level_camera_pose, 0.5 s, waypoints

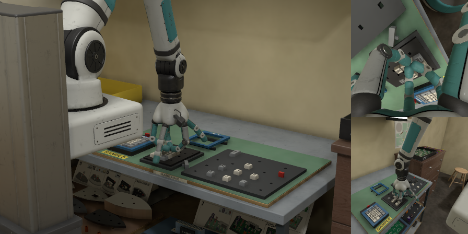R -12 586 1584, 0 100 0, -79 0 62, 4, tips 0 -9 133, 112 -36 130, 7 8 133, -7 8 133, -111 -37 130. Base. Camera 640, 0 29 96, 100 0 0
R497646646500600500421500562004t500500500i500500500m500500500r500500500l500500500 B500500500

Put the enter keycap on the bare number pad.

R499646645499600502416498554020t500490500i501500499m504506500r497507500l499500499
